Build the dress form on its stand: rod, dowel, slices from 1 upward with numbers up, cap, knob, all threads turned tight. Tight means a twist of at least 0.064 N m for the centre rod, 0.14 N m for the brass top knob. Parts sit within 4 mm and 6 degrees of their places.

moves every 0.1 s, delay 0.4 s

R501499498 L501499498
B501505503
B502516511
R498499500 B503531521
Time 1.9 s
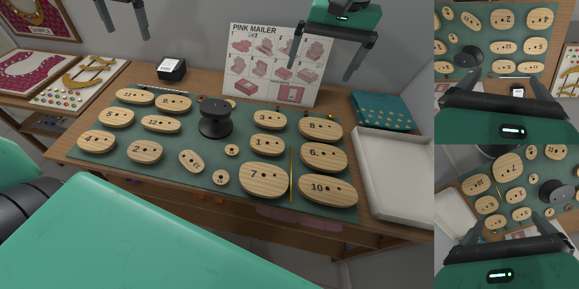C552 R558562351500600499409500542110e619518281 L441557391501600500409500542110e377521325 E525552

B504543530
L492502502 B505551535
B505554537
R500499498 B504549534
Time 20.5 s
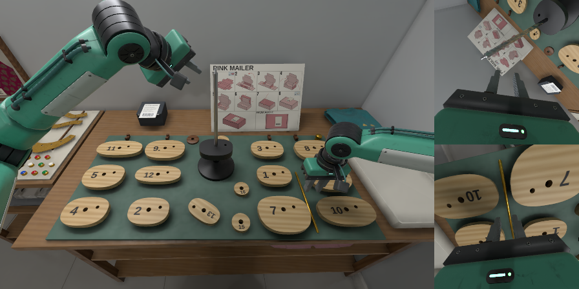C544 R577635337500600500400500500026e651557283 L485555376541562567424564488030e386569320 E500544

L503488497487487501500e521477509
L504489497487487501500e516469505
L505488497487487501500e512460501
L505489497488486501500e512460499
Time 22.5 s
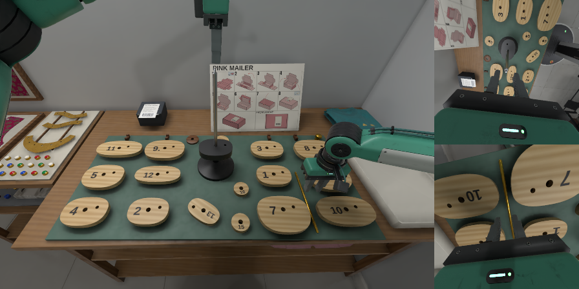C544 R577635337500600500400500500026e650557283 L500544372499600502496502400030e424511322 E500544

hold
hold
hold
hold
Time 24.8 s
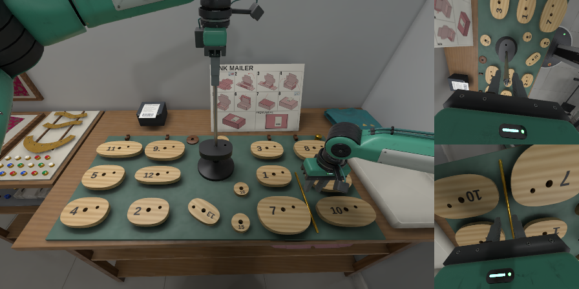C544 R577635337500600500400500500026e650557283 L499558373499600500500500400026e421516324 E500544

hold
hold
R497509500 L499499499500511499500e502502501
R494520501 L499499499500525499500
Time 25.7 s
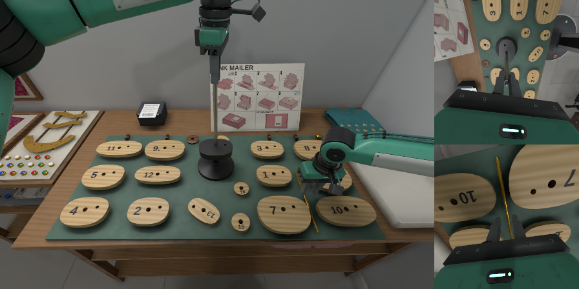C544 R576641337500600500400500500026e649559285 L499558373499600500474500404011e421516324 E500544

R500501499500500500474 L499499499499553500500
L499499499499554500500
L499499499499554500500e502508503
L499499499499553500500
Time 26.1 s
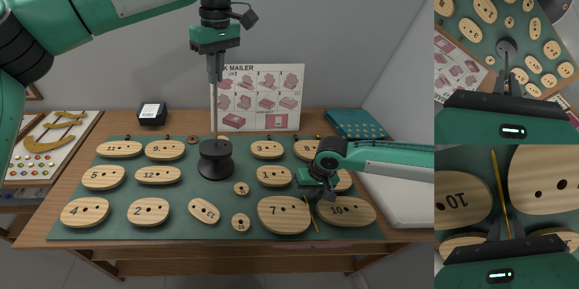C544 R576647337500600500400500500026e648561287 L500558373500600501413500451011e421521326 E500544

L499499499499554500500
L499499499499554500500e503508503
L499499499500554500500e501497499
L499499499500554500500e502495499
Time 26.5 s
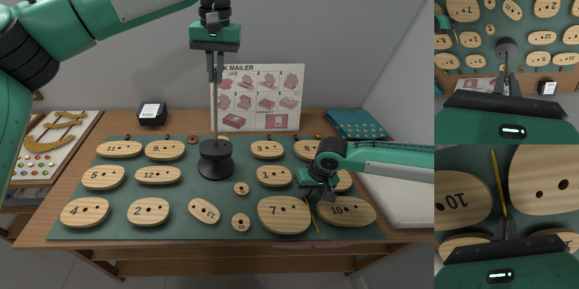C544 R576648337500600500400500500007e648561287 L500558373500600501405500531011e421524328 E500544

L499499499500554500500
L499499499500554500500e503507503
R499499500 L499500499499554500500e502497499
L499500499499554500500e502495498
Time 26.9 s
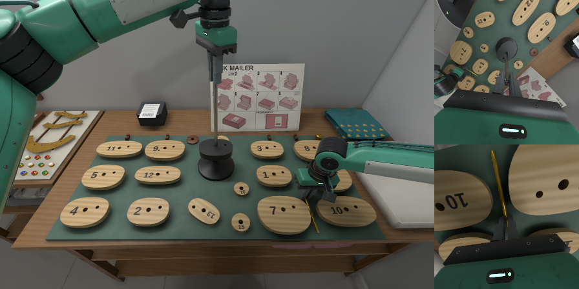C544 R576648337500600500400500500007e648561287 L499558373500600500458500591011e421526328 E500544

L499500499500554500500
L499500499500553500500e503507503
L499500499499554500500e503501501
L499500498499554500500e502496499
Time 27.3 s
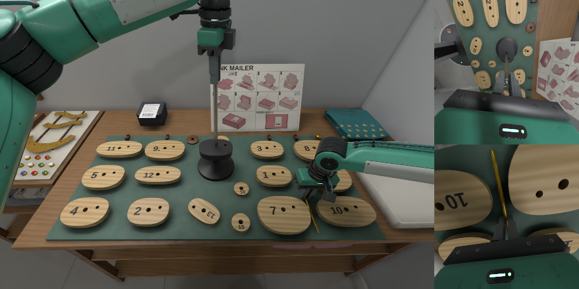C544 R576648337500600500400500500007e648561287 L499558373500600500538500592011e421526328 E500544

L499500498499554500500
L499500499499554500500e503507503
L499500499499554500500
L499500498499554500500e503508503
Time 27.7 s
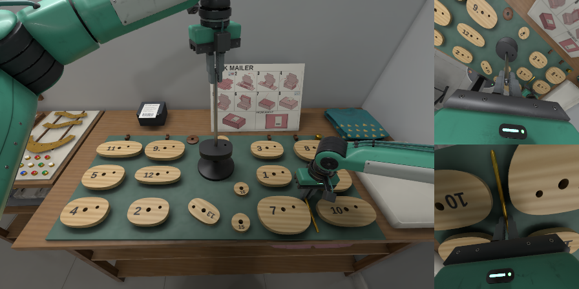C544 R576648337500600500400500500007e648561287 L499558373500600500594500535011e421526328 E500544

L499500498499552500500
L499500498499536500500
L499500499499521500500
L500499498500514500500e506514505
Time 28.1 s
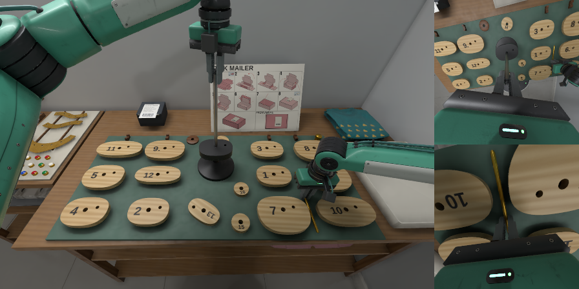C544 R576648337500600500400500500007e648561287 L500558373500600500589500455011e421528329 E500544

L500499498500509500513e514541512
L498499499e514541511
hold
hold
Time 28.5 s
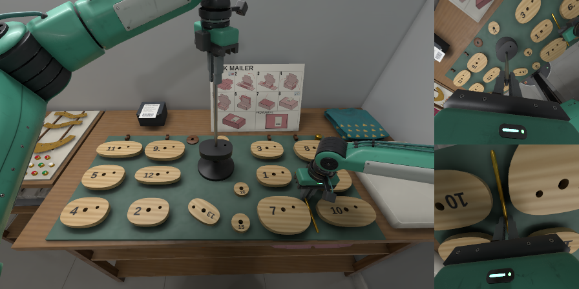C544 R576648337500600500400500500007e648561287 L500558373500600500558500418011e421530330 E500544

hold
hold
hold
hold
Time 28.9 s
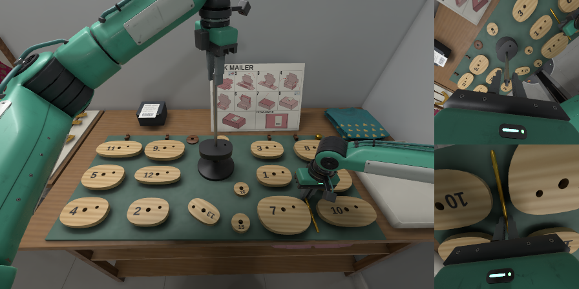C544 R576647337500600500400500500007e648561287 L499558373499600500553500415024e425542333 E500544

hold
R498499500
hold
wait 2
R499485499 L499499498500489500500e497492498
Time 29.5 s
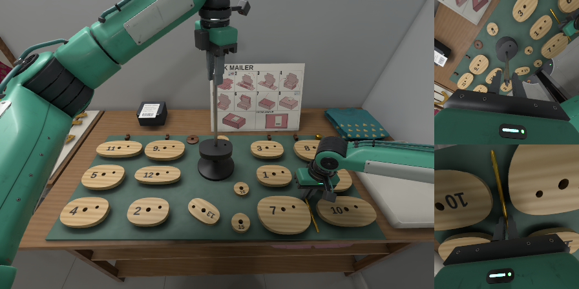C544 R576647337500600500400500500007e648561287 L499558373500600500553500415024e425542333 E500544

R499472499 L499499498500476500500e494479495
R499471499501500500500 L499499498500462500500e492465491
R498476499503499501500 L499499498500452500500e493463489
R496478503508496503500 L498498499501447500500e496475492
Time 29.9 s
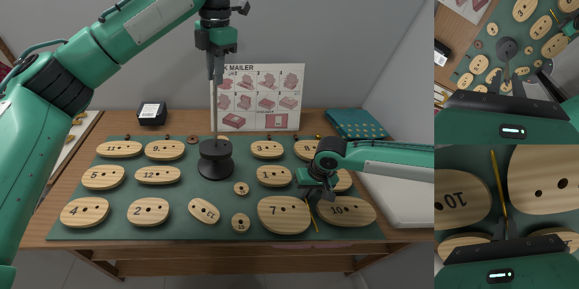C544 R575647337500600500400500500007e648561287 L499558373500600500555500417024e425542333 E500544

R493479507512494505500 L499499499501447500500
R488477511514493507500 L499500499500447500500e501494498
R485476513515492508500 L499500499500447500500
R482476515516492508500 L499499499500447500500e502493498
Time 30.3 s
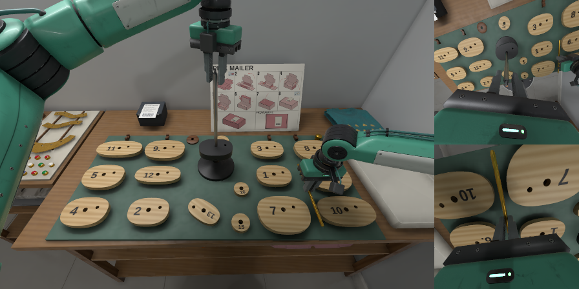C544 R575636338498600504400498498007e649557285 L499558373500600500593500464024e421529329 E500544

R480476517515492508500 L499499498500447500500
R478476518515491509500 L498499498500447500500e501492497
R477477519515492509500 L498499499500447500500
R476477519516492509500 L499498499501447501500
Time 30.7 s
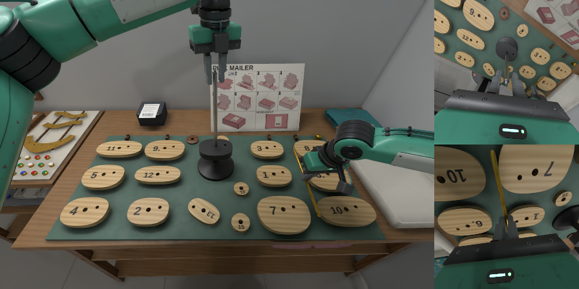C544 R570626343486596525402489486007e653556278 L499558373500600500590500544024e421525328 E500544

R475477519516492509500 L499499498500446501500e503491497
R475478519515493509500 L499499498500447500500
R474477519516493509500 L499499499501447500500e502491496
R473476518517494508500 L498500499500446500500
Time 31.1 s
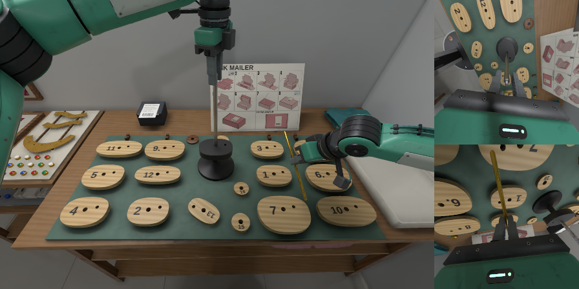C544 R560616352470585543406482470007e653556277 L499558373500600500530500595024e420521326 E500544

R474476517517494508500e494504511 L499499499500446500500e504490496
R474476515517495508500 L499499499500447500500
R474476514517496508500 L499498498500447500500e504489496
R473476512517496507500 L499500498500447500500
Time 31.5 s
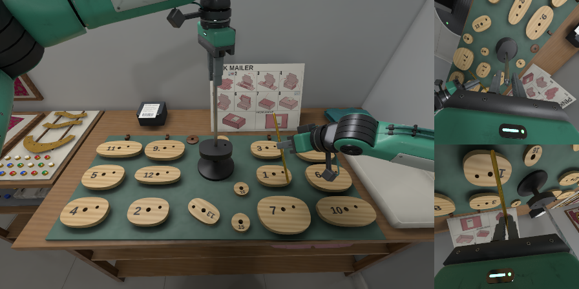C544 R549606361454568557413479455007e652558279 L499558373500600500451500587024e421517324 E500544

R473477510518496506500 L499499499501448501500
R472479508518496506500 L499499499500447500500
R470481506518496507500 L499499499500446500500
R467486504518496506500 L498499499501447500500e505491495
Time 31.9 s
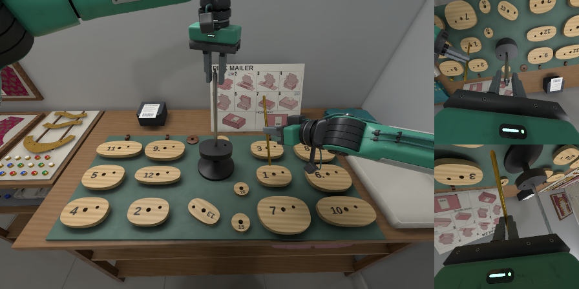C544 R538596369442545568419482444007e650562284 L499558373500600500403500523024e421512322 E500544

R466491502518496506500 L498499498501447500500
R470495501515496505500 L499498498500446500500e507488494
R477498501510497504500 L499499499500447500500
R486499499506498502500 L499499498500447501500e509488493
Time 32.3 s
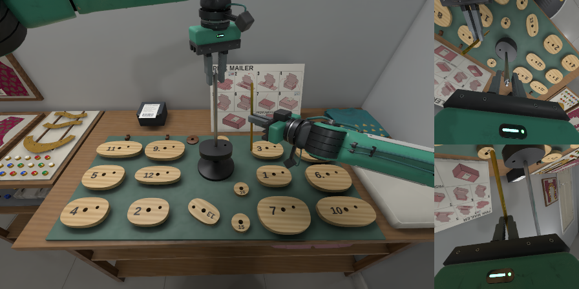C544 R525588372435520573425491435007e645574290 L500558373500600500416500446024e423508320 E500544

R492500499503499501500 L499500498500449501500
L499498499501459500500
R498499499501500500500 L499499499501470500500e506494496
L499499498500484500500
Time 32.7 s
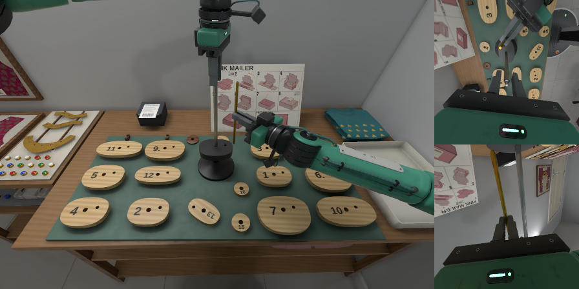C544 R513587373430502571429499430007e636591294 L500558373500600500482500402024e425503317 E500544

L499499499
hold
L499499499500500500476
L499499498
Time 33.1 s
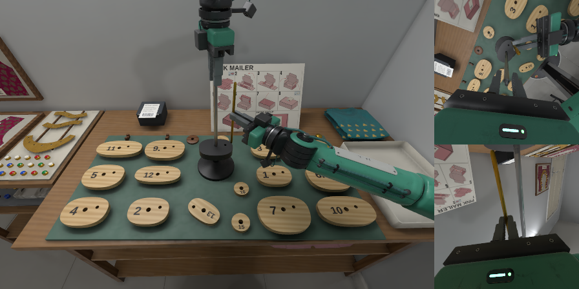C544 R512587373429500571429500429007e635594294 L500558373500600500538500407024e427498314 E500544

hold
hold
hold
hold
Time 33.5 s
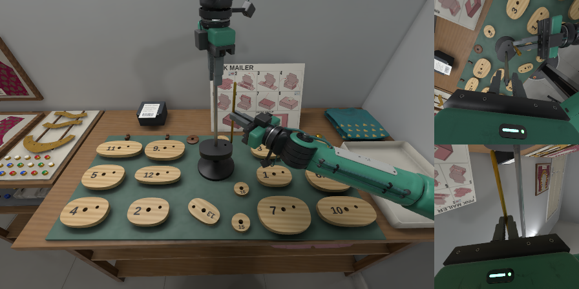C544 R512587373430500571429500430007e634594294 L500558373500600500539500408014e428497314 E500544

L499499498500511500500
L499499498500524499500
L499499498500538499500e496511508
L499499498500548499500
L499499498499552499500e494515510
L499499499499552499500
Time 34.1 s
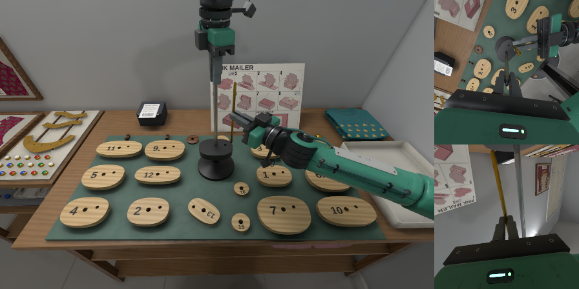C544 R512587373430500571429500430007e634594294 L500558373499600500537500407011e427498314 E500544

L499499498499552499500e496516509
L499499498499552499500
L499499498499553499500e498515509
L499499499499553499500
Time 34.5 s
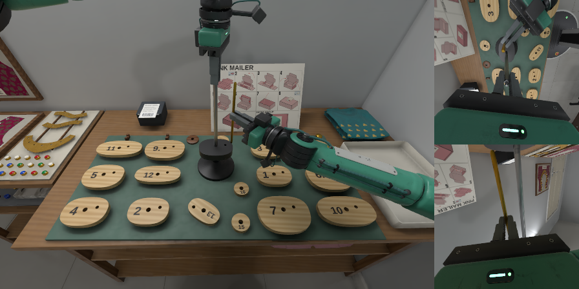C544 R512587373430500571429500430007e634594294 L500558373499600500467500406011e425503317 E500544

L499499498499552499500e499514508
L499499498499552500500
L499499498499553500500e500513507
L499499499499553500500
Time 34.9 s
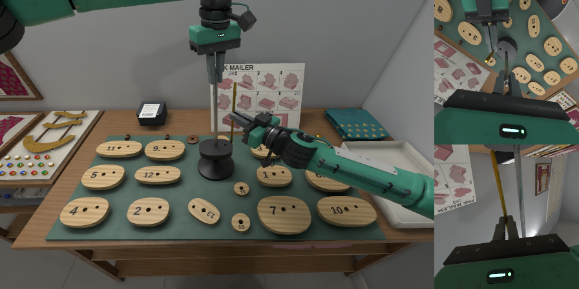C544 R512587373430500571429500430007e634594294 L500558373500600501409500458011e422508320 E500544

L499499498499552500500e501512506
L499499498499552499500
L499499498499553500500e501512505
L499499499499553500500
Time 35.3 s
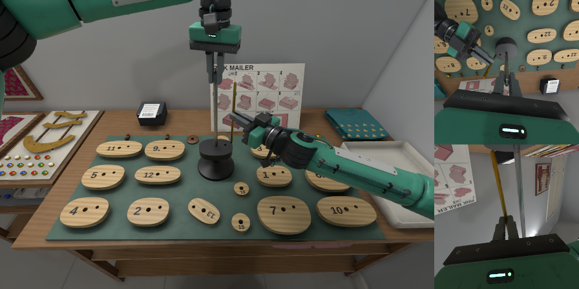C544 R512587373430500571429500430007e634594294 L499558373500600501407500536011e421514323 E500544

L499499498499552500500e503510505
L499499498500552499500
L499499498500553499500e502510505
L500499499499553499500
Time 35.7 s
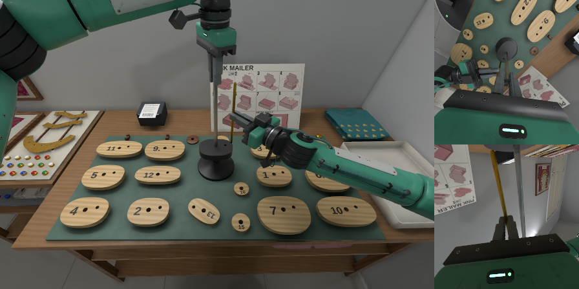C544 R512587373430500571429500430007e634594294 L500558373500600500462500592011e421518325 E500544

L500499498499552500500e504509504
L499499498499552500500
L499499498499552499500e502508503
L499499498499552499500
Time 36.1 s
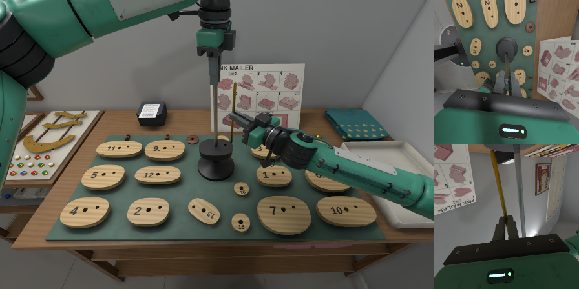C544 R512587373430500571429500430007e634594294 L499558373500600501540500592011e420523327 E500544

L499499498499553500500e503505502
L499499498499553500500e502496499
L499499498499552500500
L499499498499550500500e503505502
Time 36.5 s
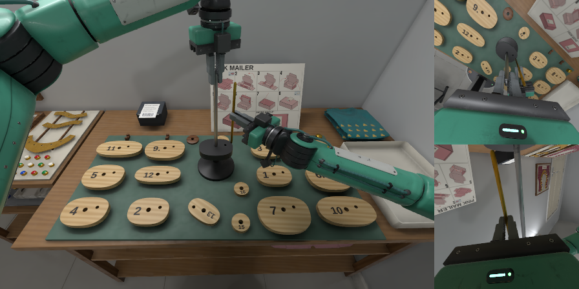C544 R512587373430500571429500430007e634594294 L499558373500600500593500535011e421526328 E500544

L499499498499541500500
L499499498500530500513
L499499498500516500500
L499499499499505500500
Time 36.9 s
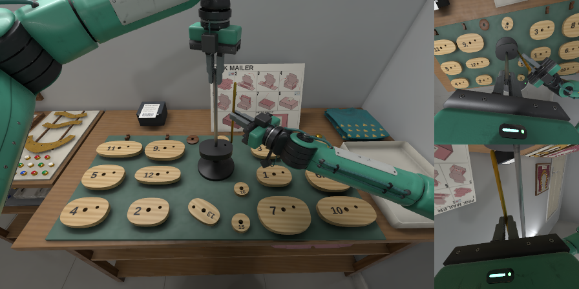C544 R512587373430500571429500430007e634594294 L500558373500600500590500457011e421526328 E500544

hold
L499499499500500500500
hold
hold
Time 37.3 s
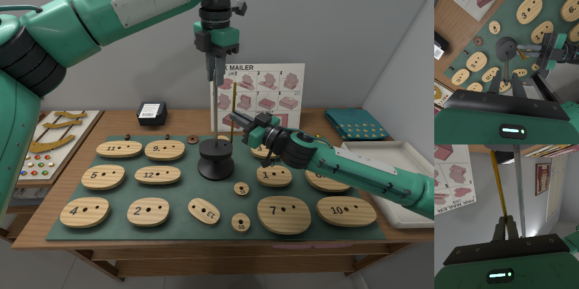C544 R512587373430500571429500430007e634594294 L500558372500600500562500421024e421528329 E500544

L499499498500489500500e500497499
L499499498500476500500
L499499499500462500500
L499500499500452500500e501495498
L499500499501448500500
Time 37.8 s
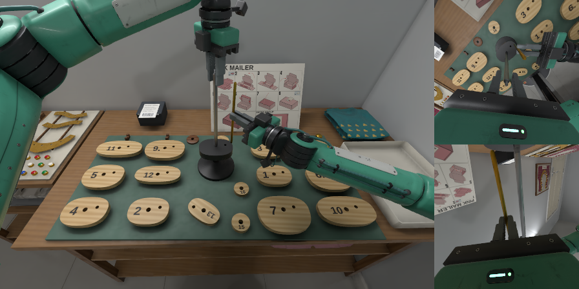C544 R512587373430500571429500430007e634594294 L500558373500600500561500421024e421528329 E500544

L499499498501448500500e499493497
L499498498500448500500
L498498499500447500500e502493498
L499499499500447501500
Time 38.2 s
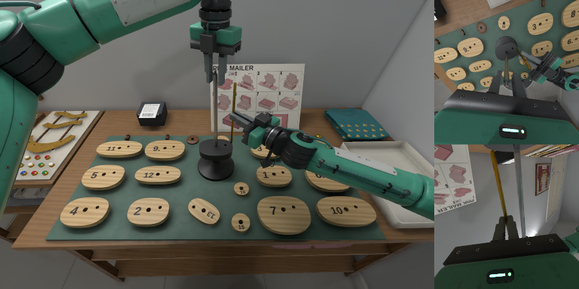C544 R512587373430500571429500430007e634594294 L500559373500600499593500464024e421526328 E500544

L499499499500447501500e503491497
L499500498500448500500
L499499498501448500500e501492497
L499499499500447500500
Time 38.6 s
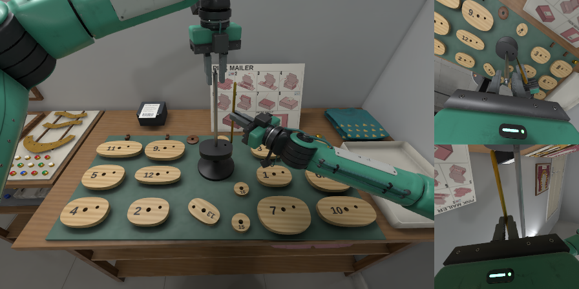C544 R512587373430500571429500430007e634594294 L500558373500600500591500541024e420522327 E500544

L499499499500447500500e503490496
L499499499500447500500
L499499498500448501500e504490495
L499499498500447500500
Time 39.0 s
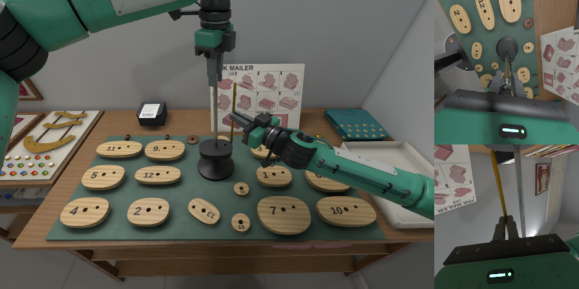C544 R512587373430500571429500430007e634594294 L499559373500600500542500591024e420518325 E500544

L499499499501448500500e504490496
L499499499500447500500
L499499498500447500500e506490495
L498499499500448501500
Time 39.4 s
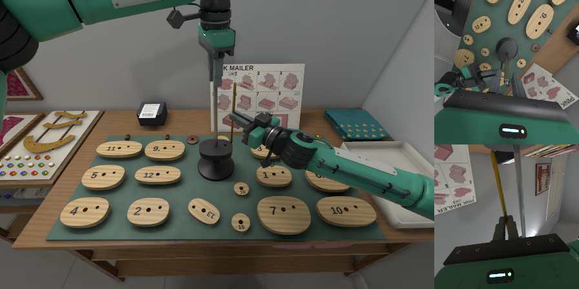C544 R512587373430500571429500430007e634594294 L500559373500600500454500589024e421513323 E500544

L499498499500448501500e507489494
L499499499501448500500
L499499498501448500500e506488494
L499499498500448500500
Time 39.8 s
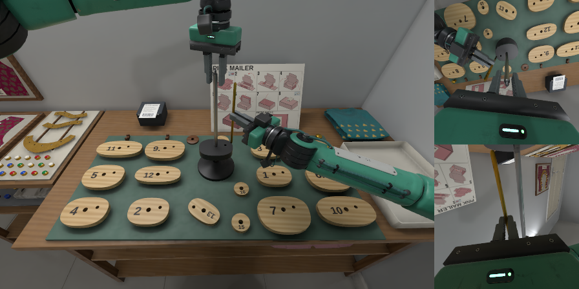C544 R512587373430500571429500430007e634594294 L500559373500600500404500528024e423508320 E500544

L499499499500447500500e509488493
L499500499500447500500
L499499498501447500500e510488492
L499499498501448501500
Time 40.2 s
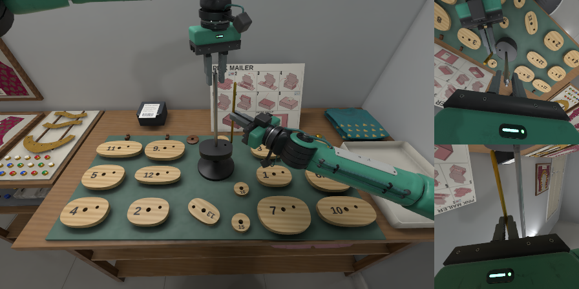C544 R512587373430500571429500430007e634594294 L499559373500600500413500451024e425502317 E500544

L498498498500449501500e512489492
L499499499500459500500
L499499499500471500500
L498499499500484500500
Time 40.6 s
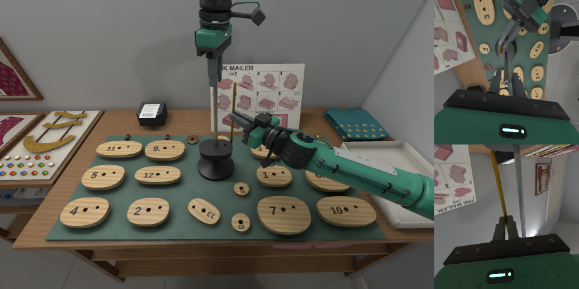C544 R512587373430500571429500430007e634594294 L500559373500600500476500403024e428496313 E500544

hold
hold
L499499499501501500476
hold
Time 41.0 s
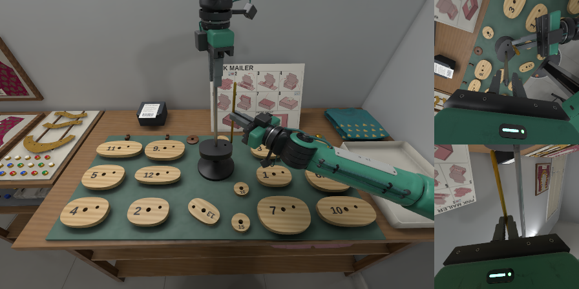C544 R512587373430500571429500430007e634594294 L500558373500600499537500407024e432492310 E500544

L499499498500500500500
hold
hold
hold
